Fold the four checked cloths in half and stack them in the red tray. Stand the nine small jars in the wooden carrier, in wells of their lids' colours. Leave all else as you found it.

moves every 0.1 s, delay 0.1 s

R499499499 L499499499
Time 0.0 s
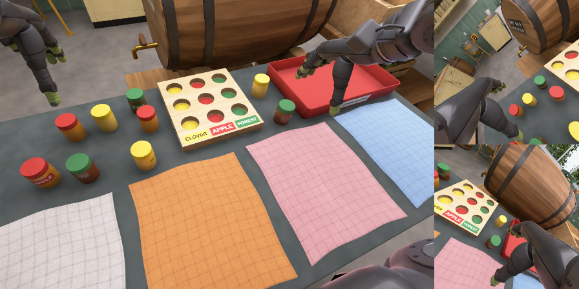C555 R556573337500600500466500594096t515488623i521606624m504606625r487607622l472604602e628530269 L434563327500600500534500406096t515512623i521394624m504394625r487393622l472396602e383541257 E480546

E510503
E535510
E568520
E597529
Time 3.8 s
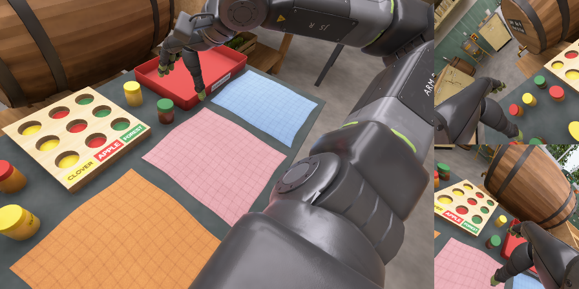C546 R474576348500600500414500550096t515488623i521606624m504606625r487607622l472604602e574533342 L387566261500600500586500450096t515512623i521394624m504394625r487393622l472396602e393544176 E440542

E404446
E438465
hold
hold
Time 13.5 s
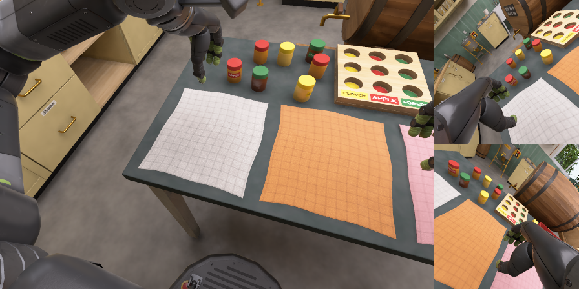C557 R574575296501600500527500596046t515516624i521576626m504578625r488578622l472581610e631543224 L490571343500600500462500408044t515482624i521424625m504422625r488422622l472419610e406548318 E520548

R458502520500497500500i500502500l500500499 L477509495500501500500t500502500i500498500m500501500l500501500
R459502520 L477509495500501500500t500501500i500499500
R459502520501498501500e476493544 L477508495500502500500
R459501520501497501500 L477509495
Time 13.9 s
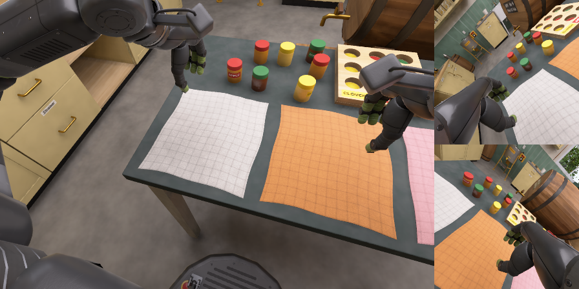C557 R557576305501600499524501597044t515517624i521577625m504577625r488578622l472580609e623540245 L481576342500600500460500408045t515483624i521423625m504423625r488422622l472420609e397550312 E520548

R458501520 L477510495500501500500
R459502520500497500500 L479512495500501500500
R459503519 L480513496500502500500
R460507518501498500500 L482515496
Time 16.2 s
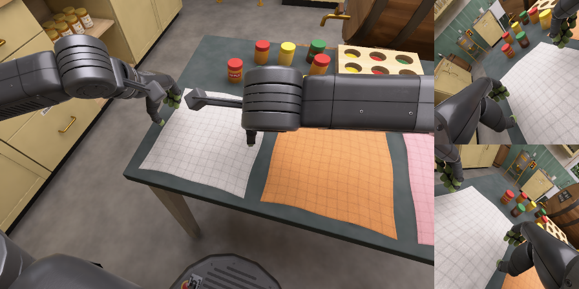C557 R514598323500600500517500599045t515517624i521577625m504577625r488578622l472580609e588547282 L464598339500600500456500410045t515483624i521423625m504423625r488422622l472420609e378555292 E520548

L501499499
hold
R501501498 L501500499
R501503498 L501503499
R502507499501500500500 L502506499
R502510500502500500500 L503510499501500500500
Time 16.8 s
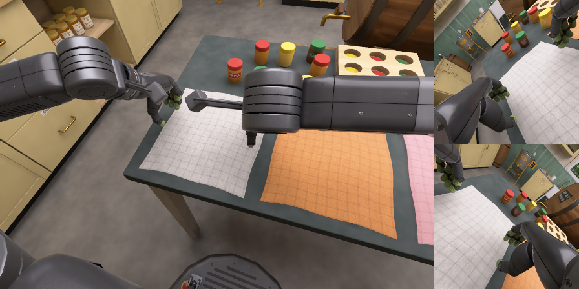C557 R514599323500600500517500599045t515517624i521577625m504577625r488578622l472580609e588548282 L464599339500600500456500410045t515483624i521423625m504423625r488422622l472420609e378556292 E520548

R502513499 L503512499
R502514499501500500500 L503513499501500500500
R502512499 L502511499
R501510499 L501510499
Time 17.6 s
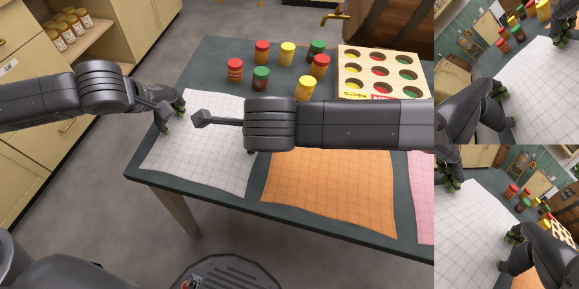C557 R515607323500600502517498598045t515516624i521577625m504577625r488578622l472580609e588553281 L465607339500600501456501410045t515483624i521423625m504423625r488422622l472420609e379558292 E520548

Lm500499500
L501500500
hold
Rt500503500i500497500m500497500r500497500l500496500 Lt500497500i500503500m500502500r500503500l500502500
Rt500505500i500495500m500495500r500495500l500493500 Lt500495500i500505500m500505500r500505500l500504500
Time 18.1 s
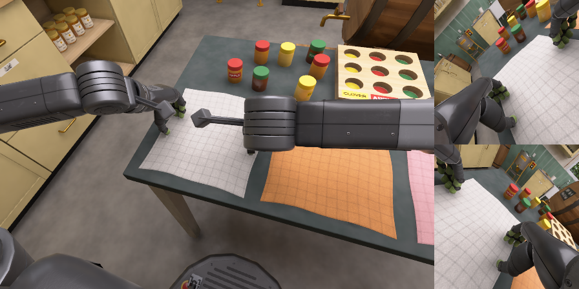C557 R515607323500600502517498598045t515517624i521577625m504577625r488578622l472580609e588553282 L465607339500600501456501410046t515484624i521423625m504423625r488422622l472420609e379558293 E520548

Ri500495500m500495500r500495500 Li500505500r500505500
Ri500495500m500495500r500495500l500494500 Lt500495500i500505500m500505500r500505500l500504500
Rt500505500i500495500m500495500r500495500l500494500 Lt500495500i500505500m500505500r500505500l500504500
Ri500495500m500495500r500495500l500495500 Lt500495500i500505500m500505500r500505500l500504500
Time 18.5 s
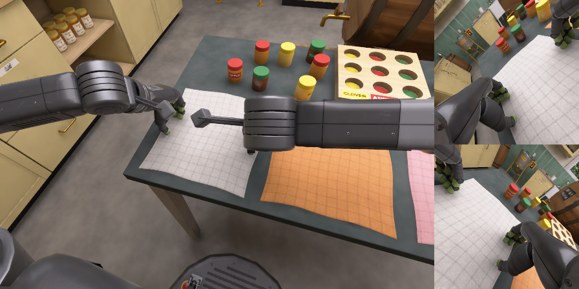C557 R515607323500600501517499599038t515518624i521571625m504572625r488572622l472573609e588553282 L465607339500600501456501410040t515483624i521429625m504428625r488427622l472424609e379558293 E520548

Rt500506500i500495500m500495500r500495500l500495500 Lt500494500i500505500m500505500r500505500l500505500
Rt500507500i500495500m500495500r500495500l501495500 Lt500493500i500505500m500505500r500505500l500505500
Rt500502500i500495500m500495500r500495500l501495500 Lt500498500i500505500m500505500r500505500l500505500
Ri500495500m500495500r500495500l500496500 Li500505500m500505500r500505500l500505500
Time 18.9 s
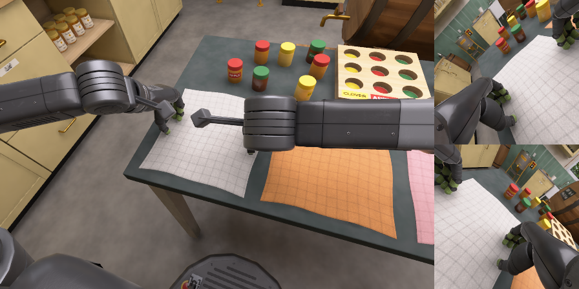C557 R515607323500600501517499599031t514519625i521565625m504565625r488566622l472566609e588553282 L465607339500600501456501410033t515482625i521435625m504433625r488434622l472430609e379558293 E520548

Ri500495500m500495500r500495500l500496500 L501501500i500505500m500505500r500505500l500506500
Ri500495500m500495500r500495500l500496500 Li500505500m500506500r500505500l501506500
R501502500501500499500i500494500m500494500r500494500l500496500 Li500505500m500506500r500505500l501506500
Ri500494500m500494500r500494500l500496500 Li500505500m500506499r500505500l500506500
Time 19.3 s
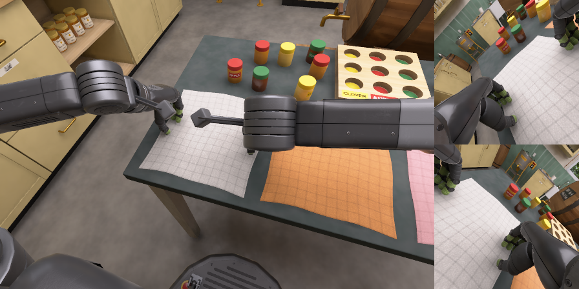C557 R515607323500600501517499599025t515518625i521558626m504558626r488559622l472560609e588553282 L466607339500600501456501410028t515483625i521442626m504439626r488441622l472438610e379558293 E520548

Ri500494500m500494500r500494500l500496500 Li500506500m500502499r500505500l500506500
Ri500494499m500494499r500494500l500496500 L500501498500500500500i500506500r500505500l500506500
Ri500494499m500494500r500494500l500496500 Li500506499r500506500l500506500
Ri500495499m500494500r500495500l500496500 Lt500494500m500501500
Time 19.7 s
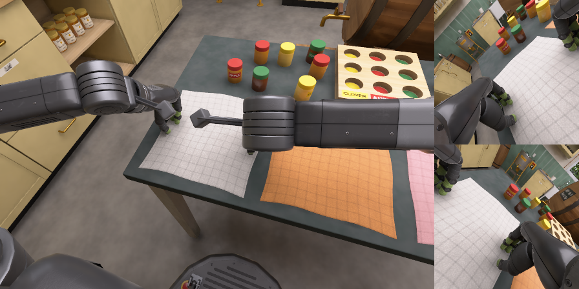C557 R515607323500600502517498599019t514518625i521552626m504552626r488552622l472555609e588553282 L466607339500600502456502410022t515481625i521447626m504441625r488446622l472445610e379558293 E520548

Rt502519497i499494498m500498499l500495500 Lt501482496i499507497m500505498
Rt503533492i499488495m501494496 Lt503470492i499511495m500508497r500502500l500502500
Rt504542486i498484492m501491494 Lt504463487i498515493m500510496r500502500
Rm501492496 Lt503475490i499512494m500508497r500502500l500502500
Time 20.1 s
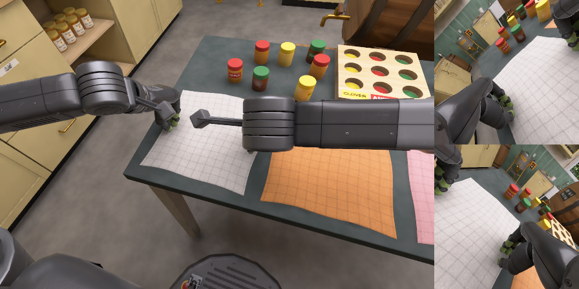C557 R515608323501600502517498599000t515535622i522543623m505545623r488547622l472550609e588553282 L465608339500600501456501410000t515464622i521455623m504447623r488451622l472449610e379558293 E520548

Rm500494498 Lt503479491i498515493
Rt504524489 L501499499t501504504i500499501m500498504
Ri498485492 Lt501502504m500499504
Rt504524489 Lt502500503m500501503
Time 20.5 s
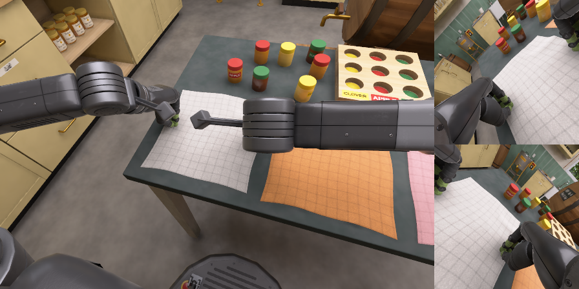C557 R515608323501600502517498598000t514539622i521545624m505543624r488547622l472549609e588553282 L466608339501600502456502410000t513461622i520454624m504451623r488453622l472451610e379558292 E520548

Rt504524489 Lt502496501m500503501
Lt501495500
Ri498484492 L500499499t501494500
Lt501493499
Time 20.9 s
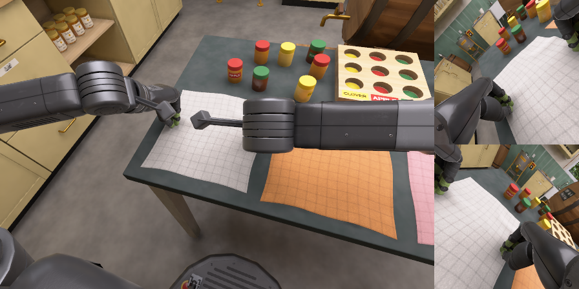C557 R515608323501600502517498598000t514539622i520546624m504543624r488547622l472549609e588553282 L466607339501600502456502410000t514460625i522451625m504452626r488453622l472451610e379558293 E520548

Lt501493499
Rt505524489 Lt502488496i499506498m500504498
Lt503476490i498512495m501507496
R501498499t504522491i498487494m500497498r500501500l500501501 L501499499t503476489m501506497r500498500l500499500
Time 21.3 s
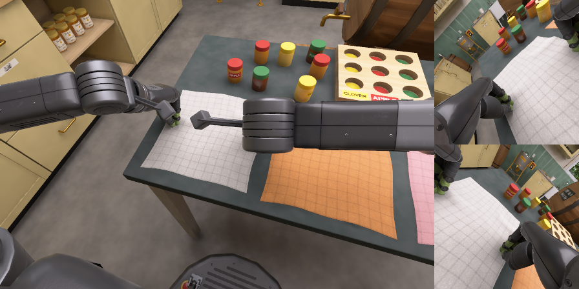C557 R515608323501600502517498598000t514540622i521545624m504543624r488547622l472549609e588553282 L465607339501600502456502410000t514457625i522450626m504452626r488453622l472451610e379558292 E520548

R501495500t502502501i500508502m499516504r498519504l495513503 L501496499t501500499i499494501m499487502r498481504l496487503
R501492501t501468505i503539505m497544506r498541504l496540500 L501493498t500535503i500465503m499457503r497459504l496459499
R501491502t499453502i504556500m498555502r498550500l501549493 L500492498t499551501i501452500m499446500r500451501l499452494
R502491501t500452499i499544499m501540499r501540496l504536492 L500492498t501551498i499456497m501460498l504465492
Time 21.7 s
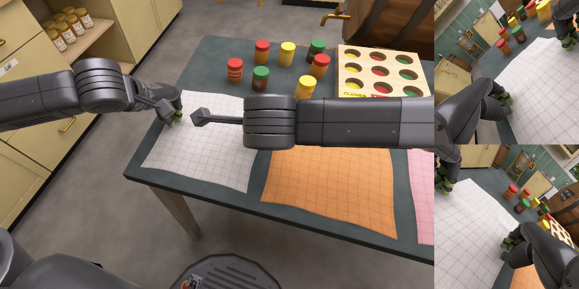C557 R515606323501600502517498599030t515525627i523568629m502572630r485576627l466576612e588552281 L466606339501600502456502410029t514472627i522430629m503425630r485424627l467424612e379558292 E520548

R502492501t501473496i497526495m503518497r502521495l503517493 L500493498i498475495r503484497l504483493
R501494500m502510497r502509497l502506497 Lm501492498r501490496l503492496
Rl501503498 L500497499t500504499
Rl501504498 Lm500497499r500495498
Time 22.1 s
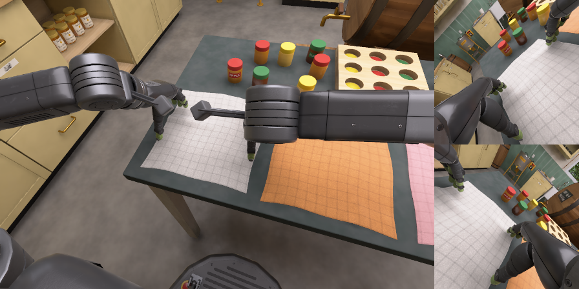C557 R515603324501600502517498598096t515488623i521606624m504605626r487607622l472602604e589550281 L465604339501600502456502410096t515512623i521395624m504394626r487395622l472396603e379557292 E520548

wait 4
L501499499
hold
hold
R500502499499501501500 L501501499
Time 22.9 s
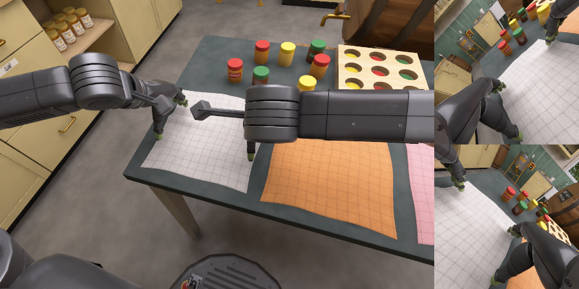C557 R515603324501600502517498598096t515488623i521606624m504606625r487607621l472604602e589550281 L465604339501600502456502410096t515512623i521394624m504394626r488393621l473397603e379557292 E520548

R500505500 L501504498
R500507500499501501500 L500506498500501500500
R500506500500502500500 L500506498
R500505500500502500500 L500505498499501500500
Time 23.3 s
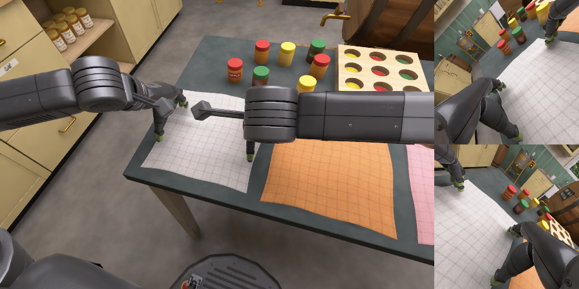C557 R515605324500600501518499598096t515488623i521606624m504606625r487607621l472604602e588551281 L465605339501600502456502410096t515512623i521394624m504394626r488393621l473397603e379558292 E520548

R500504500 L501504498
R500503499499501500500 L501502499
R500502499 L501501499
hold
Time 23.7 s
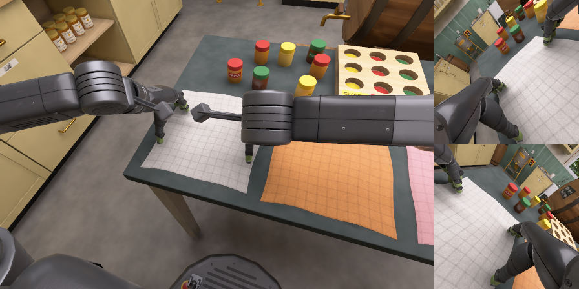C557 R515607325500600500520500598096t515488623i521606624m504606625r487607621l472604602e587553282 L465607338501600501455501411096t515512623i521394624m504394625r488393621l473397603e379558292 E520548

hold
Rt500502501i500497501m501496501r500497500l500498501 Lt500498501i500507501m500503500r500503500l500502501
Rt500508501i500492501m500490500r500491500l500494503 Lt500492501i500512501m500508500r500509500l500507504
Rt500512501i500489501m500487500r500488500l500492504 Lt500489501i500515501m500512500r500513500l500510505
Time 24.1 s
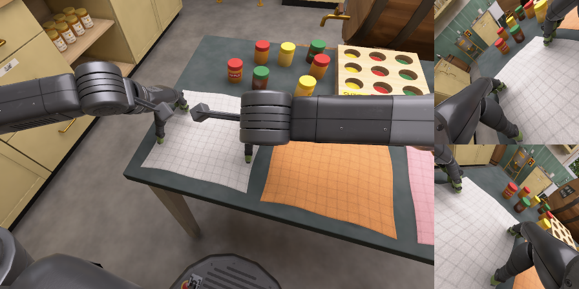C557 R515608325500600501521499598096t515488623i521604625m504606625r487605621l472603603e587553282 L465608339501600501455501411096t515512623i521399625m504394625r488395621l473399604e379558292 E520548

Rt500514501i500488500m500486501r500488500 Lt500485501i500513500m500513500r500512500l500510504
Ri500488500m500486501r500488500l500496502 Li500512500m500513500r500513500l500510503
R501501498t500504500i500488500m500487501r500488500l500493503 Lt500495501i500505500m500513501r500513500l500510501
Rt500494499i500495500m500488500r500494500l500489503 Lt501505499i500505500m500512500r500505500l500506500
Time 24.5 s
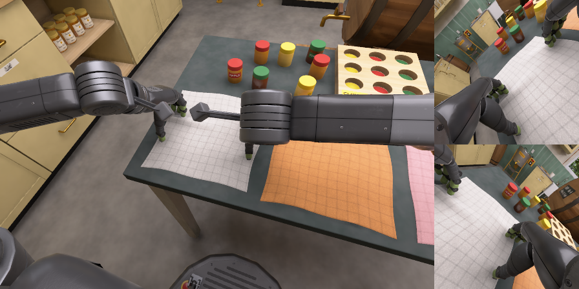C557 R515607325500600501521499598075t515500625i521586625m504593625r487587621l472594607e587553282 L465607339501600501455501411074t514501625i521417625m504409625r488414621l473414609e379558292 E520548

Ri500495500m501500500r500495500l501490502 Lt501494501i500504500m500502500r500504500
Rt500507500m500499500r500499500l501496500 Lt501479500i500510499m500504499
Rt501524500i500491499m500497500 Lt502465498i500515498m500506499
Rt502537498i500486499m500492500l500501500 Lt502464497i500516498m500508500r500502500l500501500
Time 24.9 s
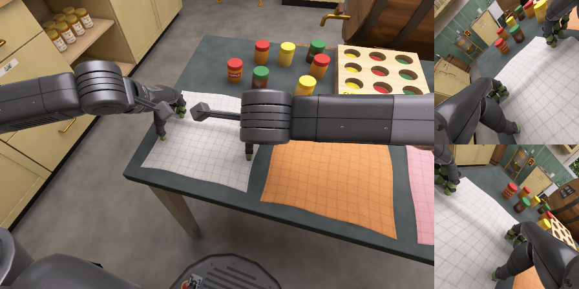C557 R515607325500600501521499598074t515498625i520582625m504592625r487583621l473585609e587553282 L465607338501600500455501411064t515497625i521423625m504413625r488418621l473417609e379558292 E520548

Rt502535496i500486498m500490499l500499500 Lt502468494i500514497m500510499r500506500l500505500
Rt502532494i500486498m500488499r500495500l500494500 Lt502476493i500515497m500515499r500511500l500511500
Rt502525493i500486497m500485499r500489500l500489500 Lt500493497i500510499r500515500l500515500
Rt500506498i500491499m500487500r500484500l500485500 Lt499505502i500504501m500509500r500514500l500514500
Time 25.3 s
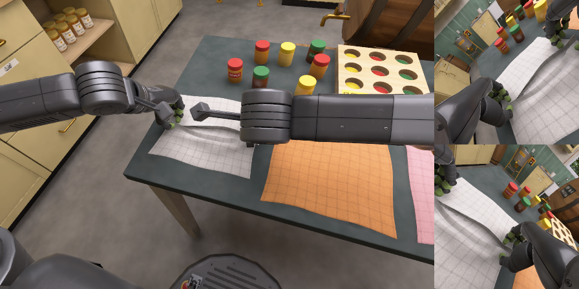C557 R515608325500600500520500598023t516535621i520564623m504582624r487581622l473582609e587553282 L466608339501600501455501411011t517460620i521442622m504426624r488426622l473425609e379558292 E520548

Rt499494502i500497501r500486500l500487500 Lt499509503m500505500r500511500l500510500
Rt499490504m500493501r500490500l500490500 Lt499508503i500500502m500504501r500507500l500507500
Rt499491503r500494500l500494500 Lt499506502r500505500l500505500
Rt500494502i500500501m500494500r500496500l500496500 Lt499505501
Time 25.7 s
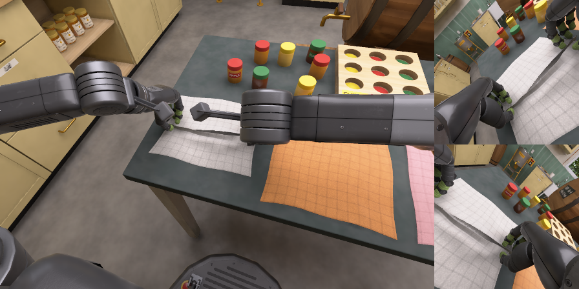C557 R515607325500600501521499598020t516531623i520559624m504574625r487563622l473565609e587552282 L466607339501600501455501411018t516470623i521444624m504431625r488440622l472439609e378558292 E520548

Rt500496501r500497500l500497500 Lt500503501m500505500r500504500l500503500
Rt500497501r500497500
Rm500494500l500498500 Lt500502501l500502500
Rt500497501 Lr500501500
Rt500505499i500497500m500493499r500499500 Lt500494499i500504500m501506499r500501500l500502500
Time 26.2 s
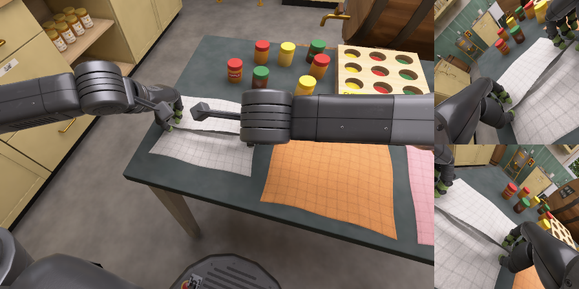C557 R515607325500600501521499598023t515528624i520559625m504573626r487560622l472562609e587552282 L466607339501600501455502411019t515473624i521444624m503432626r488444622l472442609e378558292 E520548

Rt501517495i500491498m500489498r500499500l500499500 Lt501483495i500510497m501509498
Rt503528489i500485494m500486496r500498500l500498500 Lt503472489i499516494m501512496r500502500
Rt503525489i499486494m500487496r500498500l500497500 Lt503474489i499515494m500512496r500503500l500502500
Ri499486494m500491497r500497500l500497500 Ll500502500
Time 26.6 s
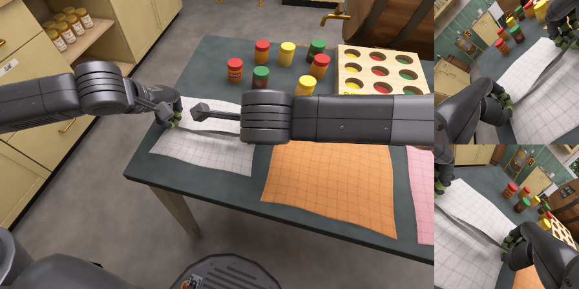C557 R515607325500600500521499598005t516539621i521555624m504564624r487558622l472560609e587553282 L466607339501600501455501411002t516462621i521449624m504441623r488446622l472444609e378558292 E520548

Rt503518492i499485494m500493498 Lt503479491i498515494m500505499r500503500l500503500
Rt503518492i500484494m500493498r500498500l500498500 Lt502479491i495515494m500505500r500503500l500503500
Rt503519492i499483494m501493498r500498500l500498500 Lt503478490i496517493m500506499r500503500l500504500
Rm501492498r500497500l500497500 Lt504477490i497518492r500503500
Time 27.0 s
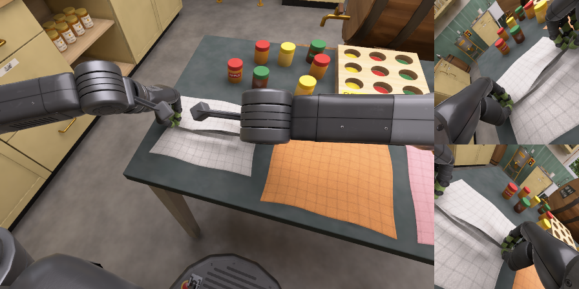C557 R515607325500600500521500598002t516541620i521555625m504561624r487555622l472557609e587553282 L465607339501600501455501411000t515459621i524450625m504446623r488450622l472447609e379558292 E520548

Rt503521491i498482493r500497500l500497500 Lt504477490m501507498r500503500l501503500
Ri500481492m500492498r500497500 Li496519492
Rt505521491i502480492l500498500 Lt505477489
Rt505522490m500492497r500498500 Lt505476489i497520491m500508497
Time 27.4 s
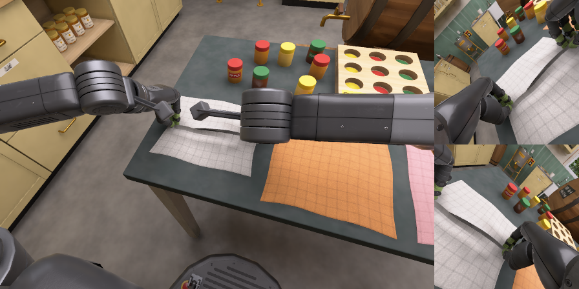C557 R515607325500600501521499598000t513541621i516555625m504559624r487552622l472554609e587553282 L466607339501600501455501411000t513459622i522451625m504446624r488453622l473451609e379558292 E520548

Ri503479492m500492497r500498500l500498500 Lt505474488m500509497
Rt506523489m500491497
Ri502478491r500498500l501498500
Rt504523489 Lm501509496
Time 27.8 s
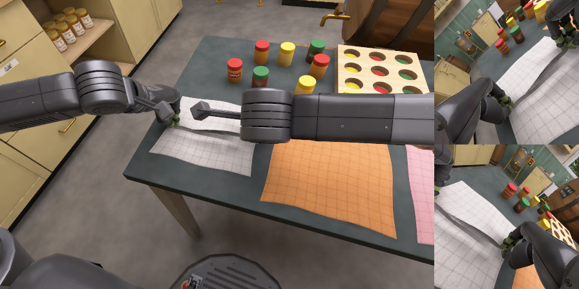C557 R515607325500600501521499598000t514542621i520554626m503557624r487549622l473551609e587552282 L466607339501600501455501411000t513459622i522451625m503447625r488453622l473451609e378558292 E520548

Rt504524489i497478491m501492497 Lt506473488
Rm501492497r500499500l500499500
Ri498477490m501491496r500498500l500498500
Rt504525488m501491496 Lt506474487
Rt504526488
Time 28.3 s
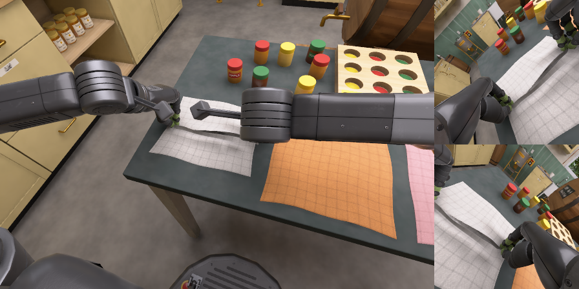C557 R515607326500600501521499598000t515542622i522553627m504556625r487547622l472549609e587552282 L466607339501600501455501411000t513459623i522451625m503447625r488453622l473451609e378558292 E520548

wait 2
R500501498i497477489m500491496 L499500499t506474487
R500499498 L499497499
R501496498i497476489m501490496 L500494499
R501492498 L500492499
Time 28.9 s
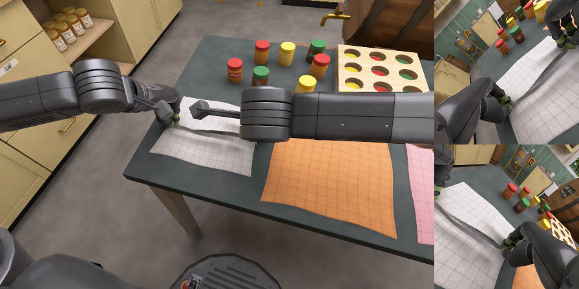C557 R515606325500600500521500598000t515543622i521554627m503556625r487547622l473549609e587552282 L465606338501600501455501411000t513458622i522450625m503447625r488453622l473451609e378558292 E520548

R501490498 L501489499
R501489499 L501489499
R501490499 L501489499
R501490499 L500490499
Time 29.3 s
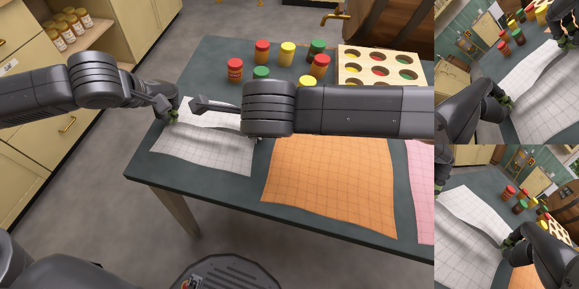C557 R515603325500600500521500598000t515543622i522554627m504555625r487547622l473549609e587550282 L465603338501600501455501411000t513458622i522450625m503448625r488453622l473451609e379557292 E520548

R501492499 L500492499
R501494499 L500495499
L501497499t506474487
hold
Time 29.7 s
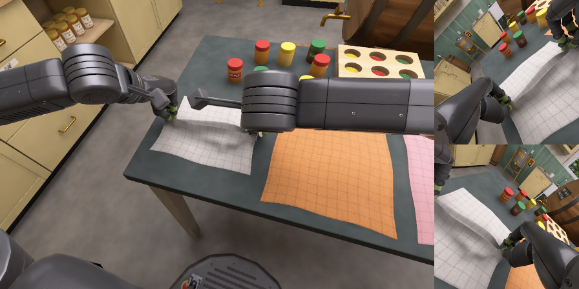C557 R515600325500600500521500598000t515543622i522554627m504555625r487547622l473549609e587549282 L465600338501600501455501411000t513458622i522451625m503448625r488453622l473451609e379556292 E520548

hold
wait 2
R500496499 L500496499
R500493499 L500493499
R500489498 L500489499
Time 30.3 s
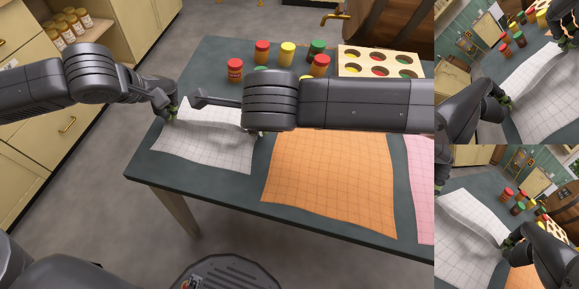C557 R515600325500600500521500598000t515543622i522554627m504555625r487547622l473549609e587548282 L465600338501600501455501411000t513458622i522451625m503448625r488453622l473451609e379556292 E520548

R500486498 L501485499
R501482498 L501481500
R501479498 L501479500
R501478498 L501478500500500501500
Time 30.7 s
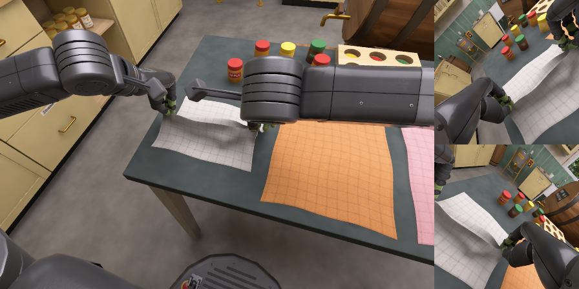C557 R515594325500600500521500598000t515543622i522554627m504555625r487547622l473549609e587544281 L465594339501600501455501411000t513458622i522451625m503448625r488453622l473451609e379555293 E520548

R500477499 L501478500
R500478498 L501477500
R500477498 L501477500
R501478498 L501477500
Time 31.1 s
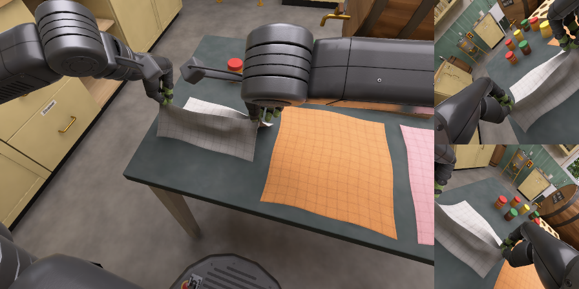C557 R515585324500600500521500598000t515543622i522554627m504555625r487547622l473549609e587539281 L466585339500600501455501411000t513458622i522451625m503448625r488453622l473451609e381554295 E520548

R501478498 L502478500
R501478498 L501478500
R500477498 L501478500
R500477498 L501477500e504492505
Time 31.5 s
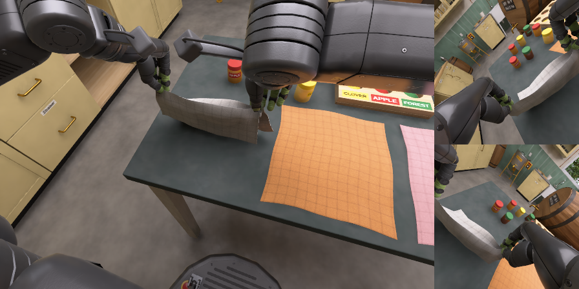C557 R515578324500600500521500598000t515543622i522554627m504555625r487547622l473549609e587536280 L466578339500600501455500411000t513458622i522451625m503448625r488453622l473451609e382553297 E520548

R500478498 L501477500
R501480498 L501480500499501501500
R501484498 L501484500
R501487499 L501487500500500500500
